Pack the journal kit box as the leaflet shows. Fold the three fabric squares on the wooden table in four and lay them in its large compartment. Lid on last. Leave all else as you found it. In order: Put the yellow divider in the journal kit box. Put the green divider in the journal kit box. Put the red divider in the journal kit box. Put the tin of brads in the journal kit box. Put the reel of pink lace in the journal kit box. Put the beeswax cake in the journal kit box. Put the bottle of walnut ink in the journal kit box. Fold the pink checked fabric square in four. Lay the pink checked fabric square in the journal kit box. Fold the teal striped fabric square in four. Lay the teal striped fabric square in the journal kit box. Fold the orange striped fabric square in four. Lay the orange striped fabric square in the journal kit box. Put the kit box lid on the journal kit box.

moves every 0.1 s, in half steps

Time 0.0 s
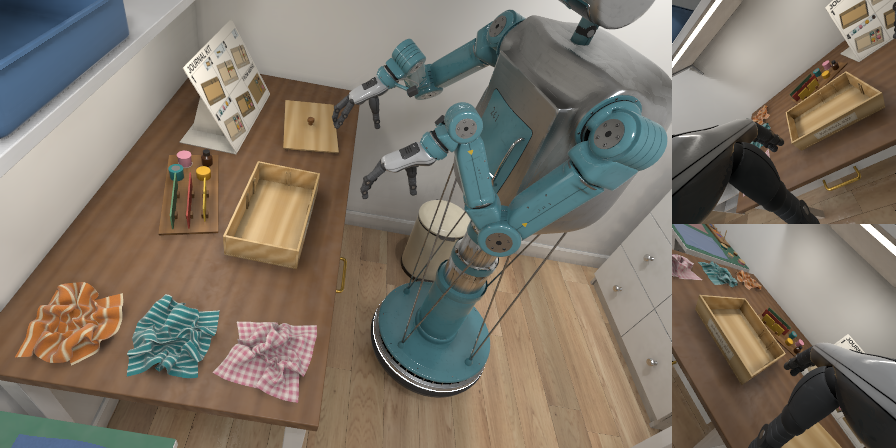C544 R533657513500600500401500484096t515488623i521606624m504606625e589646572 L549652438500600500599500516096t515512623i521394624m504394625e614659423

hold
B503501500
B513503500
B525505500
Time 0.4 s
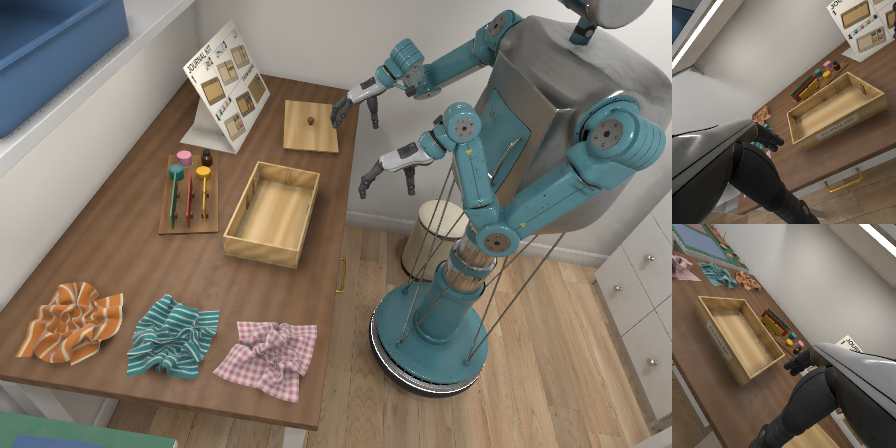C544 R531657512500600500401500484096t515488623i521606624m504606625e587646571 L547652437500600500599500516096t515512623i521394624m504394625e612659422

B537508500
B547510499
B554512499
B559513500
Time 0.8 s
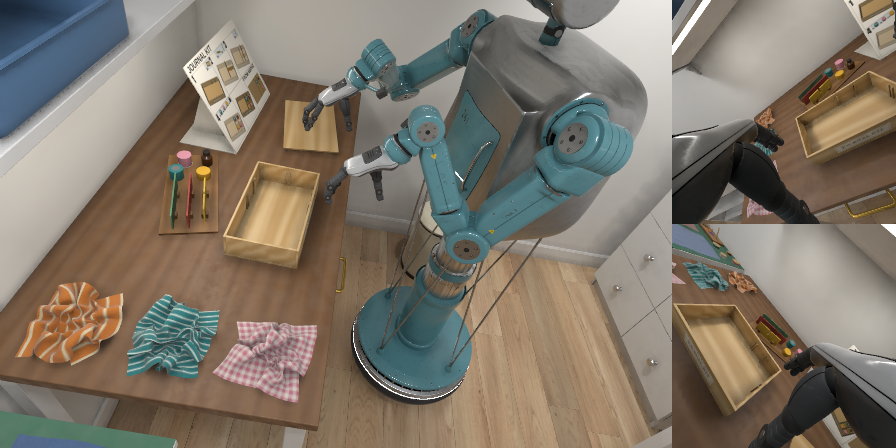C544 R510657504500600500401500484096t515488623i521606624m504606625e568646564 L526652429500600500599500516096t515512623i521394624m504394625e594659414

B561513500
B560513499
B556512499
B550511500
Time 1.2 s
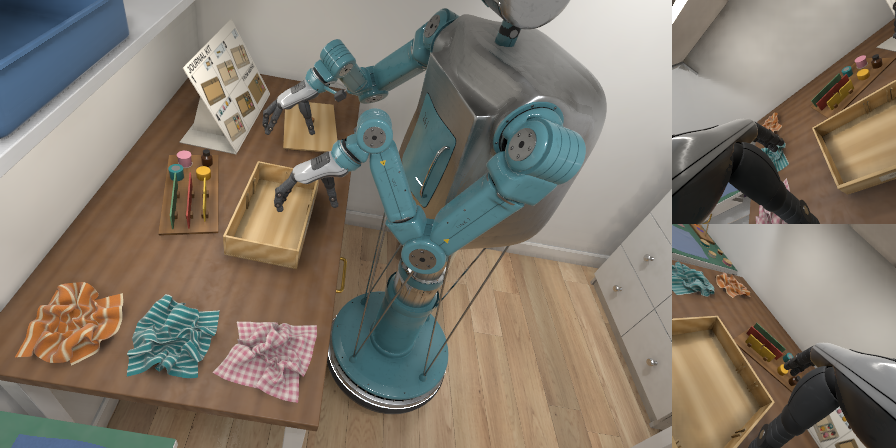C544 R485657495500600500401500484096t515488623i521606624m504606625e543646554 L500652419500600500599500516096t515512623i521394624m504394625e568659405

B542509500
B533507499
B521504499
B509502500
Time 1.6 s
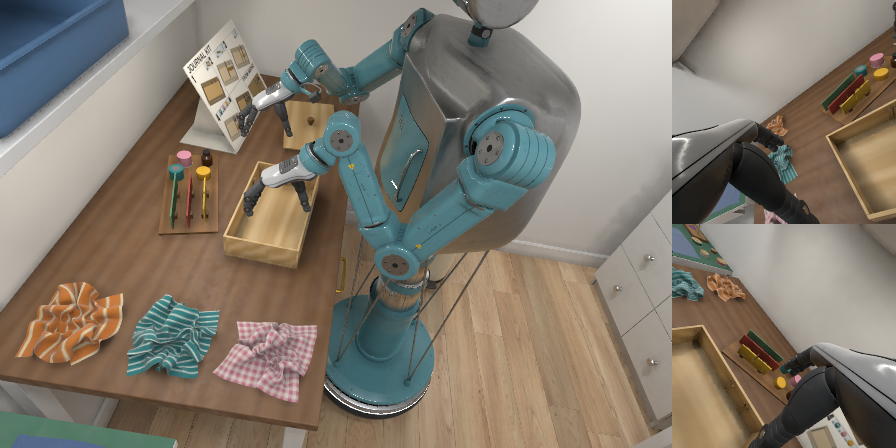C544 R472657490500600500401500484096t515488623i521606624m504606625e529646548 L488653415501600500599500516096t515512623i521394624m504394625e554659399

hold
hold
hold
hold
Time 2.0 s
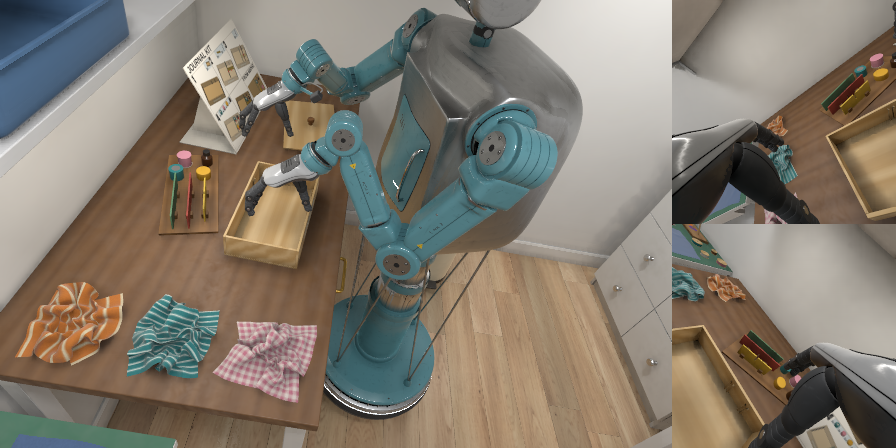C544 R473657490500600500401500484096t515488623i521606624m504606625e529646548 L489652415500600500599500516096t515512623i521394624m504394625e554659399

hold
hold
hold
R500510500e501514496 L500510500e499510499
R500526500e502534491 L500526500e499526501
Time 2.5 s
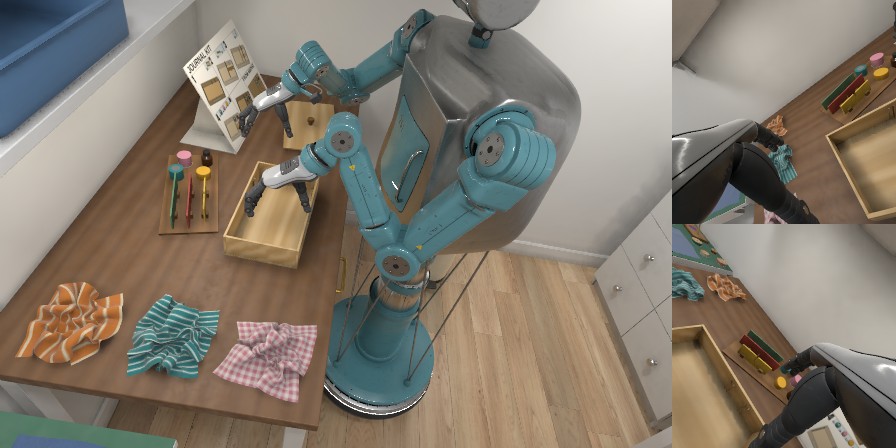C544 R473659490500600500401500484096t515488623i521606624m504606625e529647548 L489654415500600500599500516096t515512623i521394624m504394625e554660399

R500542500e504552490 L500542500e502542507
R497550500e504558490 L497550500e505548513
R499552501e504558490 L497554500e505548513
R500546500e501556490 L499550499500500497500e500546508
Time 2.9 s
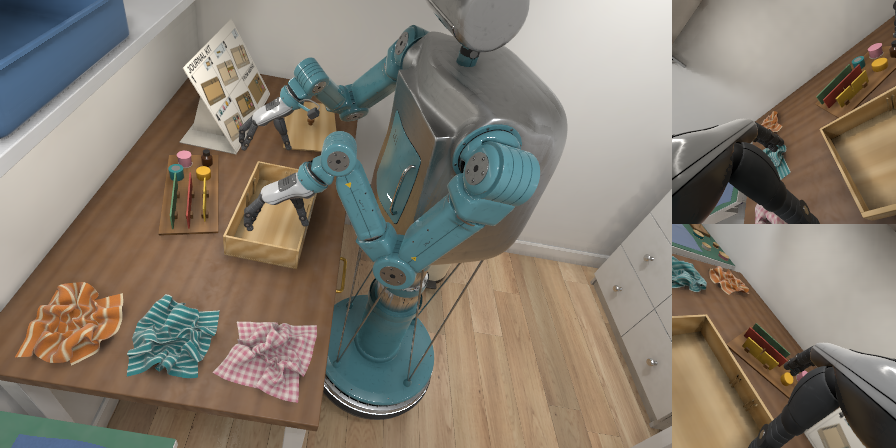C544 R473669490500600500401500484096t515488623i521606624m504606625e530659546 L488665415501600500599499516096t515512623i521394624m504394625e555670400

R501532499e494550486 L500538500e490542505
Re494532489 L500520500e490524502
hold
L500498500
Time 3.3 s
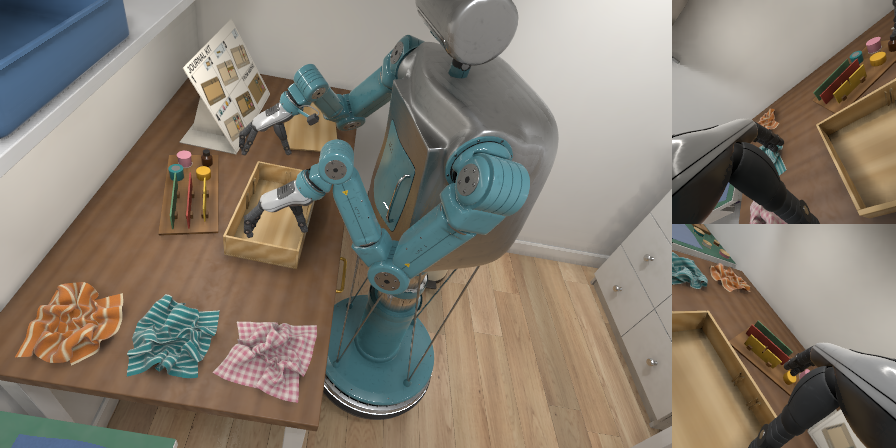C544 R473672490500600500401500484096t515488623i521606624m504606625e529666544 L488668415501600500599499516096t515512623i521394624m504394625e553676401

R501502501
hold
Rt500502501i500498501m500498500
R497500500t500507501i500493501m500492500
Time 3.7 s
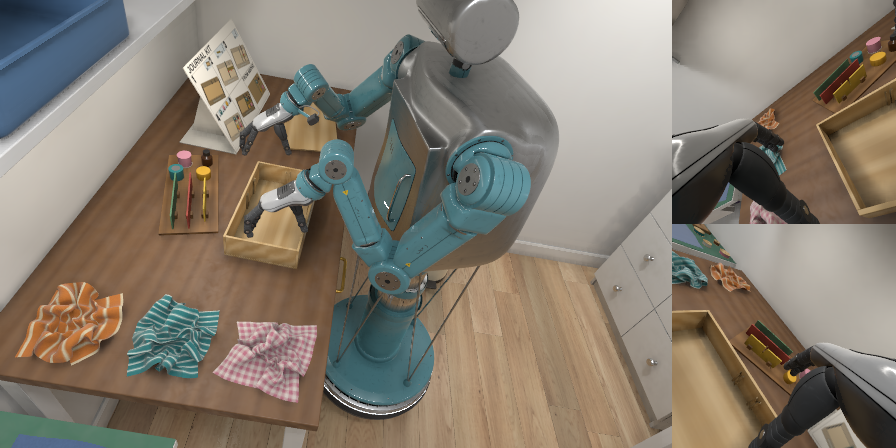C544 R473672490500600500401500484096t515489623i521604625m504605625e529666544 L488669415501600500599499516096t515512623i521394624m504394625e553675401

R494502497t500511501i500489501m500488500
R487504494t500512500i500487500m500488500
R481506491t500512500i500489500m500488500
R474508490t500512500i500489500m500488500
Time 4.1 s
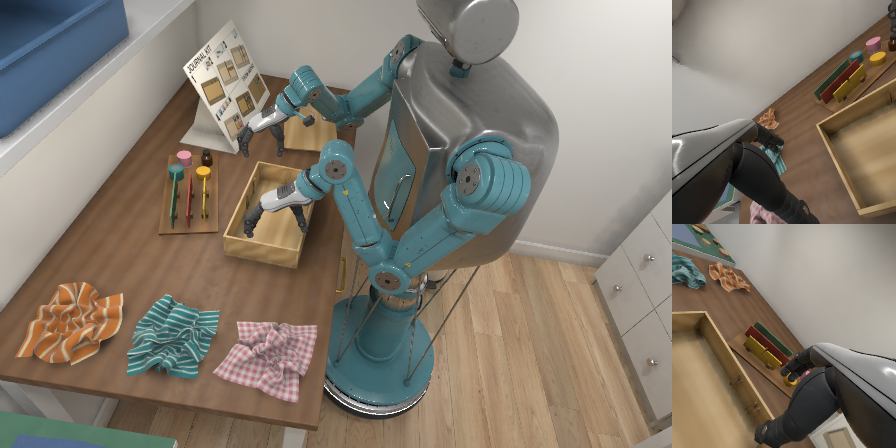C544 R470673489500600500401500484070t515504624i521589625m504590625e528666543 L488669415501600500599499516096t515512623i521394624m504394625e553675401

R470510489500498500500t500514500i500488500m500488500
R465510488t500513500i500489500m500488500
R464510486t500511500i500488500m500488500
R462510485t500509500i500488500m500488500
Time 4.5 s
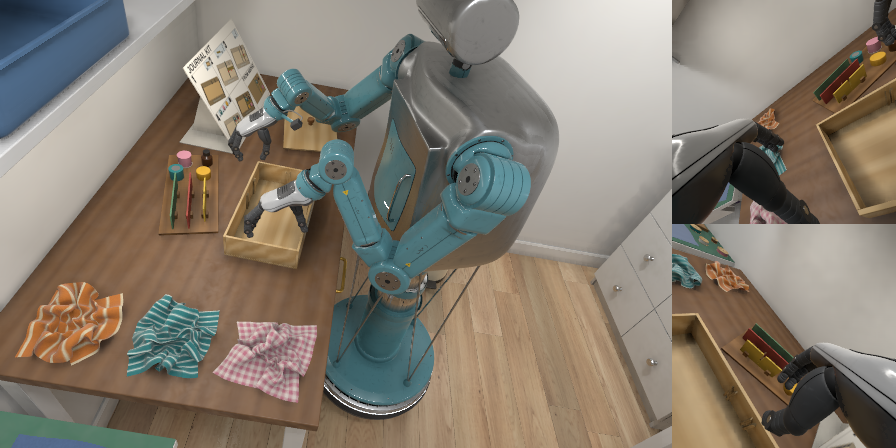C544 R462675486500600500401500483040t515519624i521574626m504574625e524665540 L488669415501600500599499516096t515512623i521394624m504394625e553675401

R462510485500498500500t500509500i500494500m500495500
R464510486t500502500i500495500m500495500
R464510486t500503500i500498500
R464510486i500497499m500498499
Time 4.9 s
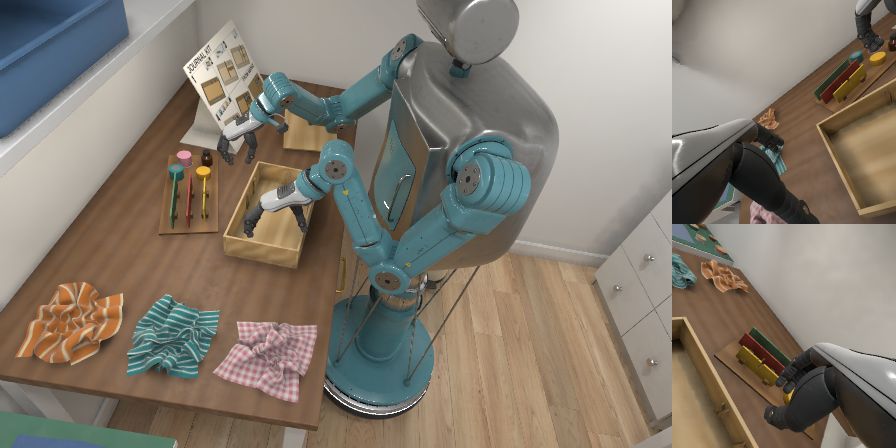C544 R454677483501600500402501482029t515524624i521567626m504568625e520664536 L488669415501600500599499516096t515512623i521394624m504394625e553675401

R465510485499498501500t501509498i500493498m500497499
R464510486t500501500i500499500m500499500
R464512486t500505499i500498500m500498500
R464512486t499497501i500504501m500501501
